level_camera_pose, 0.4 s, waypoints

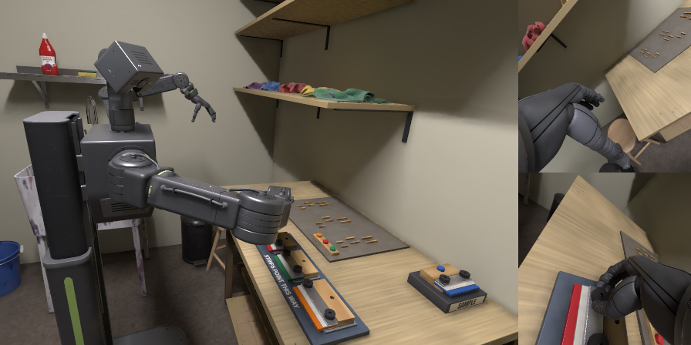R 78 504 869, 0 100 0, 12 0 99, 17, tips 12 23 104, 21 52 105, 5 53 105, -8 33 51, -18 33 45. L -253 187 1323, 0 100 0, -92 0 -39, 81, tips 13 10 103, 18 -89 104, 3 -90 105, -11 -90 102, -24 -88 86. Base. Camera 559, 2 31 95, 100 -6 0
R520626467500600500512500599017t500500500i500500500m500500500r500500500l500500500 L437547581500600500408500461081t500500500i500500500m500500500r500500500l500500500 B500500500

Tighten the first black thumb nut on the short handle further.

R519626467500600500525500597002t503524491i497487495m500488495r499501498l500501498 B501500500
